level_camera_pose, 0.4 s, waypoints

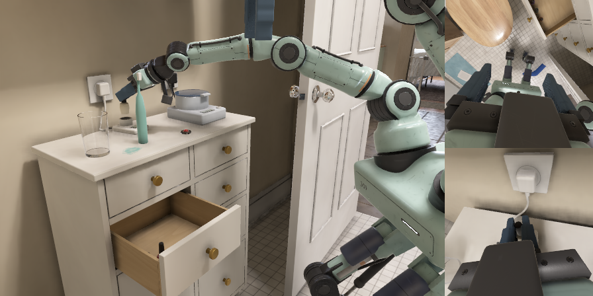R -304 199 1035, -81 53 25, 30 0 95, 13. L 64 12 662, 0 100 0, -11 0 99, 94. Camera 1128, 0 34 94, 100 0 0
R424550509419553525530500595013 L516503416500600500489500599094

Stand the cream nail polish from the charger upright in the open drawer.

R453548490415553503504500600001
